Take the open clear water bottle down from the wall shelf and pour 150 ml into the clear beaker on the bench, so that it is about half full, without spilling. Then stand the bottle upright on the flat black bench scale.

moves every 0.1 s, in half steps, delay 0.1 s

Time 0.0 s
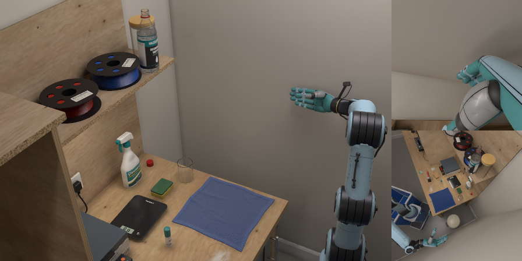C535 R594755677402486512506537593114t518487647i525624648m505625649r485625645l467623622e621712545

hold
R491494495502502498500t500503501i500496501m500496500r500496500l500497501
R478484487503506491500t500507501i500493501m500493500r500493500l500495503
R453468475506510485500t500507501m500495500r500495500l500493503
R433452462509512478500i500496500m500495500r500495500
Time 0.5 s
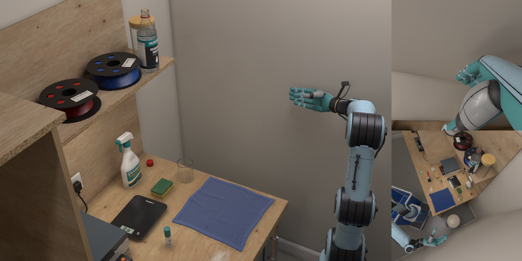C535 R591753675402490514510536593106t518494648i525617650m505619649r485619645l467618625e619711539

R414440455512514474500t500502500m500499500r500495500l501500500
R401434449516516473500t500511502i500495501m500496500r500496500l500500501
R394430448518516473500t500501500i500500499m500498500r500499500
R392430448518514475500t500503500i500499500l500499500
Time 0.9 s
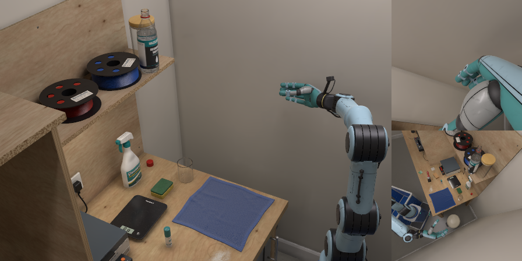C535 R575743667403504523523525594096t518501649i525613650m505615649r485615645l467615626e615710520

R393430450517514479500t501517500i500492501m500495500l500501500
R391430453517512481500t500497499i500499500m500499500l500502499
R389430453518510485500t500501500i500498500m500498500r500499500
R390432457516508485500t499489499i500505499m500502500
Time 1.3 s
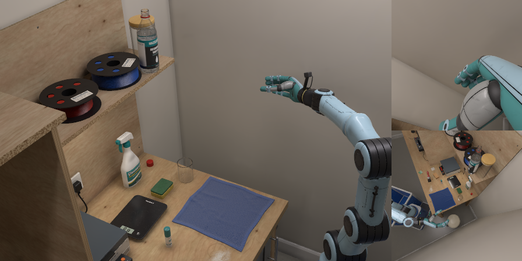C535 R556731660406512531532511594091t518503649i525611650m505613649r485615645l467615626e620712506

R390434459514508488500t500495499m500501500
R388432459515508490500
R388432459515508492500
R386434462513510494500
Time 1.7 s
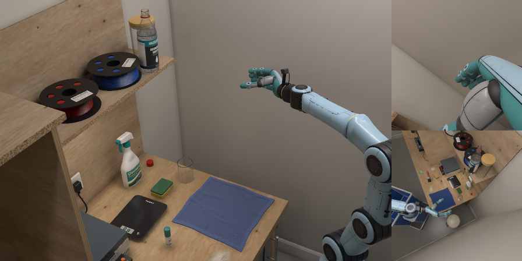C535 R536720653409516537538500593098t518498648i525614649m505614649r485614645l467616626e627711506

R387434464514510496500
R385434466512510498500
R385432466512512498500
R383432468510514498500
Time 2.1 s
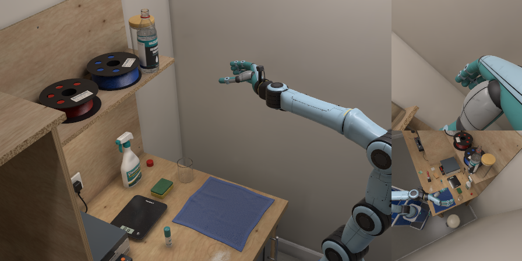C535 R519710648411516544543493590098t518498648i525614649m505614649r485614645l467616626e629709512

R383436468508516501500
R382436470509518503500
R382436470509520505500
R380438473509522505500
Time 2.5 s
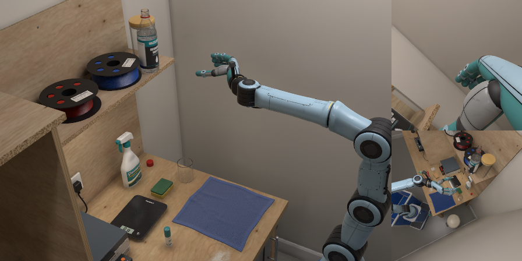C535 R496697642418513555554489583098t518498648i525614649m505614649r485614645l467616626e619707527

R378438475507524507500
R379438477508526509500
R383440478506528513500
R392446481506528515500
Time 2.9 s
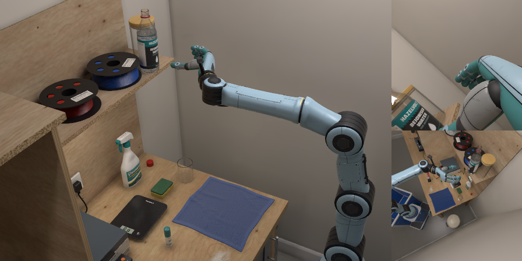C535 R476685638427508568567488573098t518498648i525614649m505614649r485614645l467616626e596708537

R411456486505526515500
R434470490504520514500
R459482496504512510500
R482490499
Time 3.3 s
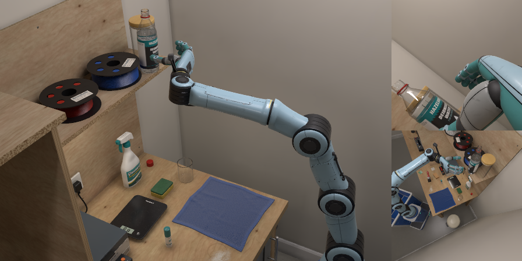C535 R463679636436501577577492563098t518498648i525614649m505614649r485614645l467616626e576714541

hold
hold
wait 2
R498500502t500501500l500503499
R490502512t500504500i500497500m500496500r500496500l500501500
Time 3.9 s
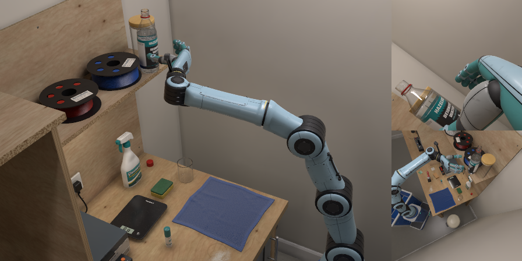C535 R462679636437500577577493563098t518498648i525614649m505614649r485614645l467616626e575714541

R478504526500502500500t500505501i500498500m500499500l500497501
R463506545500504500500t500519501i500491501m500495500l500494503
R451506561500506500500t500501500i500498500m500498500l500499500
R446506567500506500500t500506500i500496500m500497500l500499501
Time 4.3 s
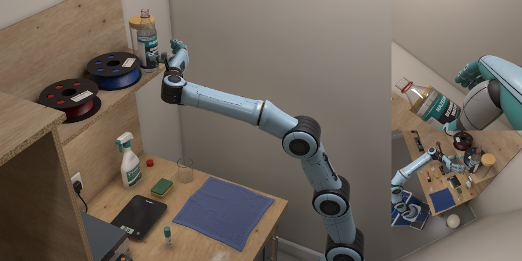C535 R458679641438500578578493562081t518510649i525608650m505610649r485610645l467613627e566718546

R446504569t500491499i500502499m500501500l500499501
R455500562l500498501
R462500551m500501500
R472498537i500501500
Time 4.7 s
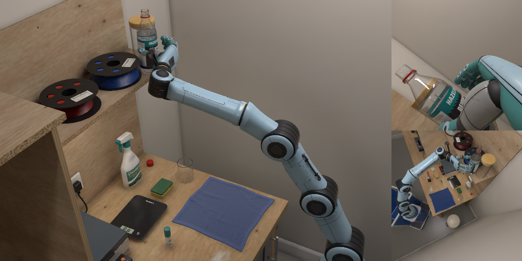C535 R450680652440501580579493560088t518504648i525609649m505610649r485610645l467611628e555725552

R478500530
R487500518
hold
hold
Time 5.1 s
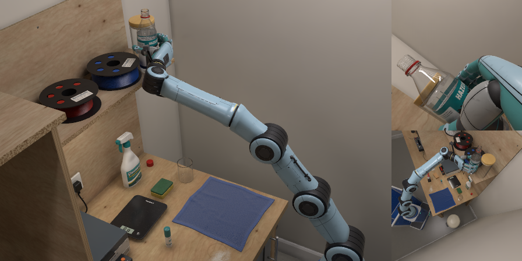C535 R445680658440501580580493560090t518502648i525610649m505610649r485610645l468609629e548730556

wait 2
Rt500502500i500498500m500498500r500498500l500498501
Rt500505500i500494500m500495500r500495500l500495501
Rt500505500m500495500r500495500l500495501
Rt500505500i500494500m500495500r500495500l500495500
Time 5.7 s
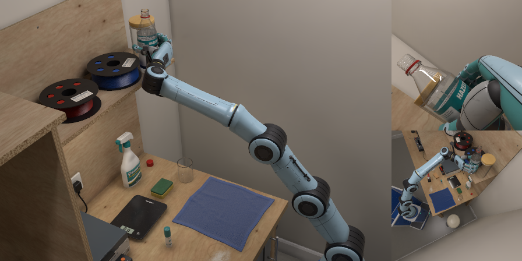C535 R445680658440500580579493560083t518505648i525606649m505607649r485607645l468605630e548731556

Rt500505500i500494500m500495500r500495500l500495500
Rt500505500i500494500m500495500r500495500l500496500
Rt500505500i500495500m500495500r500495500l499495500
Rt500499500i500495500m500495500r500495500l500496500
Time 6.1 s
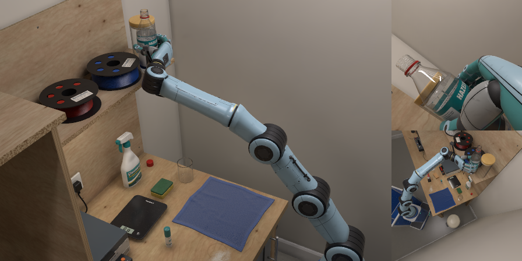C535 R445680658440500580579493560073t518509648i525598649m505600649r485601645l468599630e548731556

Rt500499500i500499500m500495500r500495500l500496500
Rm500495500r500495500l500495500
Ri500501500m500495500r500495500
Rt500502500i500499500m499500500r500496500l500499500
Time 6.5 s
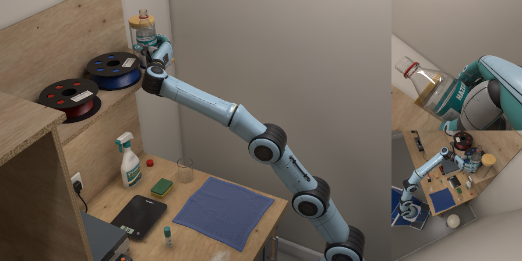C535 R445680658440500580580493560071t518507648i525597649m505595649r485594645l467592630e548731557

Rt501513500i500494500m500498499l500501500
Rt501524498i500489499m500496498
Rt502530497i500486499m500493499r500496499
Rt502527497m500493499r500495499
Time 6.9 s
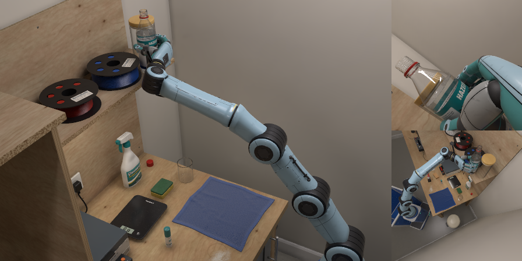C535 R445680658440500580579493560065t518512648i525595649m505594649r485593645l467593630e548731556

R502498498t501528497i499483498m500489499l500498500
R503488495t501527496l500497500
R507476491r500495500
R515470481t503526496m501491498
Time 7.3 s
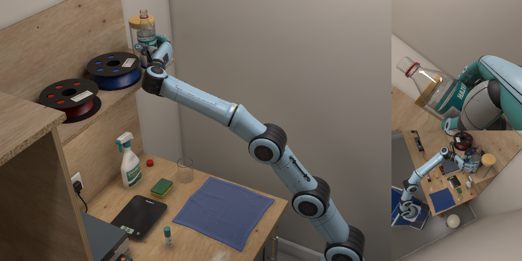C535 R445680658440500580580493560061t516514648i524593649m504592649r485592644l467591630e548731556

R525468468
R537476454r501494499
R545488440
R561500425
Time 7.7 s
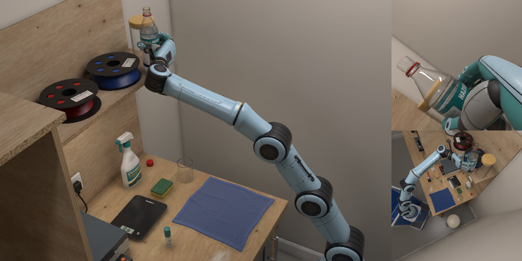C535 R450675651440500580579493560059t516515648i524592649m504592649r485591645l467590630e555725552

R570514416500498500500
R570546422500494500500
R567580439498488500500
R556610459494480501500
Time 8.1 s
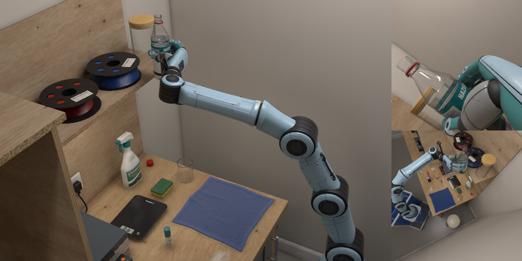C535 R462682637437499578578493563059t517515648i524592649m505591649r485591645l467590630e576714541

R549624476488474504500
R541630491483468507500
R534628499479462507500
R531622503477460506500
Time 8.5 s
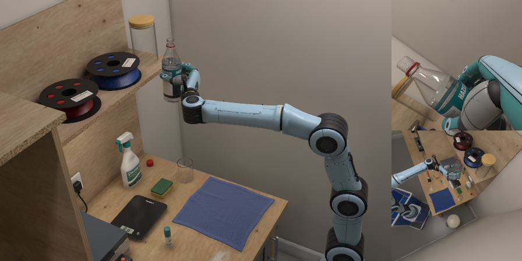C535 R468702634426501567567499574059t516515648i524592649m505591649r485591645l467590630e591710537

R529614503475460506500t505525497m500492498r500495499
R527608506474460504500
R525602506474458502500
R525598506474458500500
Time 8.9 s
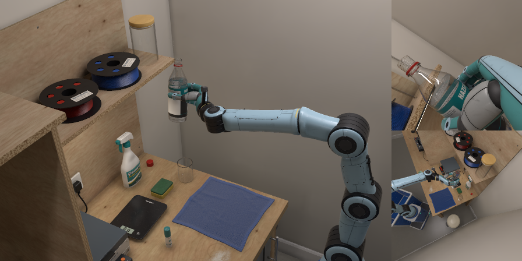C535 R472725634410506543544514589059t517515648i524592649m504591649r485590645l467590630e607709533

R523596504473458498500
R523594504473460498500
R521594507473460496500
R522592509473460494500
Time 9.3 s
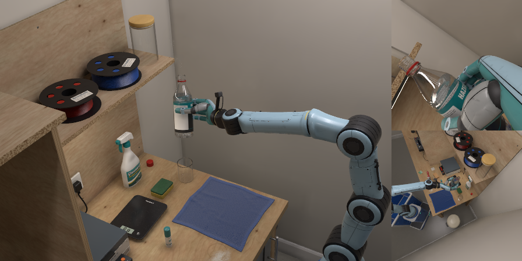C535 R475741633403511521524527593059t517515648i524592649m504591649r485590645l467590630e612709531

R522594509472460492500
R522596509472462492500
R520600509474462490500
R520608509474462488500
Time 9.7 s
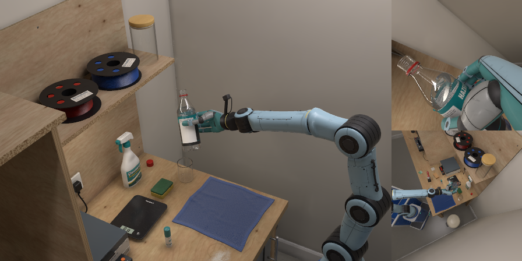C535 R479757633401516496503542591059t517515648i524592649m504591649r485590645l467590630e611710533

R521610507473462486500
R521616507471464484500
R521624507471466482500t503525496i501486498
R523630506472472480500
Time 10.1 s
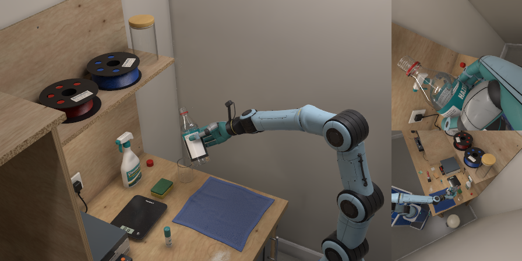C535 R483781633408521468486558580059t517515648i524593649m504592649r485591645l467590630e603711546

R523632506474476480500
R523630504479484481500
R523626502481490483500
R522612498484496486500
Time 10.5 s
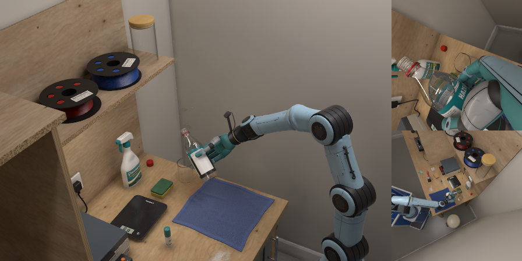C535 R487804633415526455484570569059t517516648i525593649m504592649r485591645l467590630e596715558

R518596499488498490500
R514570500491500491500
R510550500
R506526499
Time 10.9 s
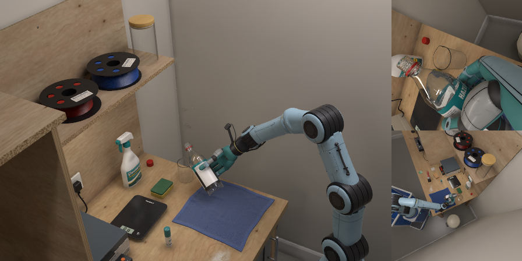C535 R490818633416527453487575565059t517516648i525593649m504592649r485591645l467590630e593718564

hold
hold
hold
R502496500497500496500
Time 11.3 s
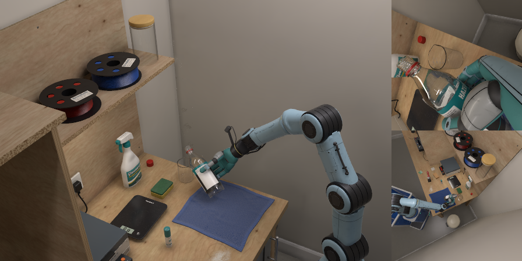C535 R490820633416527453488575565059t517516648i525593649m504592649r485591645l467590630e592719565

R502496500495500495500
R502494498493500493500
R502494498491500491500
R503496495489500492500t505525496
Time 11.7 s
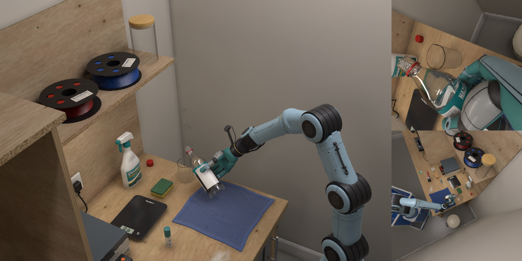C535 R490820633417528452490577563059t517516648i525593649m504592649r485591645l467590630e592719565

R503504495488500490500
R503514495486500490500
R501522496486500488500
R501528496484500488500
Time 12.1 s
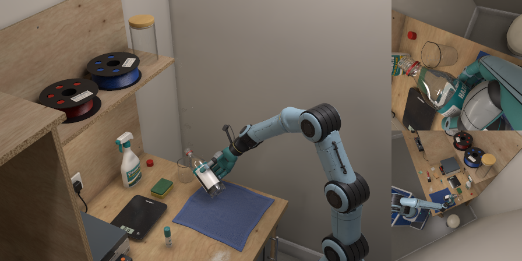C535 R491822632418529450495582557059t518516648i525593649m504592649r485591645l467590630e591718566

R502526498484500488500
R502518498486500488500
R502512498486498488500
R500506498486498488500t502528495i499482497m501489498r500496499l500497500
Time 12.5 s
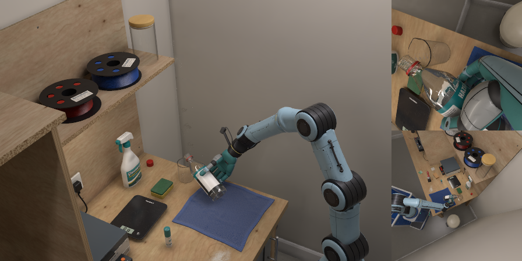C535 R491827631421530447501587549059t518516648i525593649m504592649r485591645l467590630e588720570

R502502500486500488500
R502498498486500490500
R502492498489500492500
R500490500491500493500
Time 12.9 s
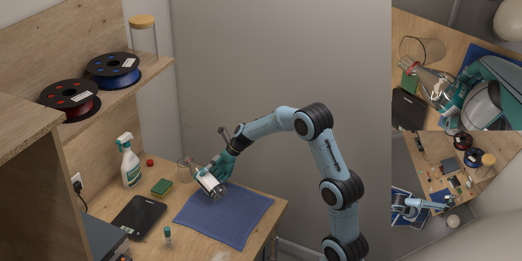C535 R491827631422531445506591542059t517516648i525593649m505592650r485592645l467589630e587721572

R500490500493500493500
R502492500493500495500
R502492498493500495500
R502492500
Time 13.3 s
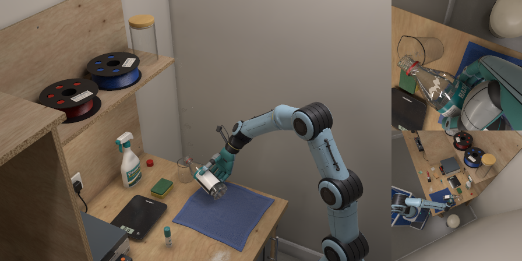C535 R491826631423531444509592539058t517516648i525593649m505592650r485592645l467589630e586721573

R500492500495500497500
R500492500
R500492500495500497500
R500492500
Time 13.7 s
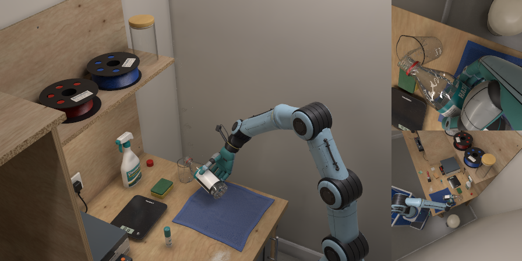C535 R491825631424531443510593536058t517516648i525593649m505592650r485592645l467589630e586721573

R500492500497500496500
R502494500497500496500
R502494500
hold
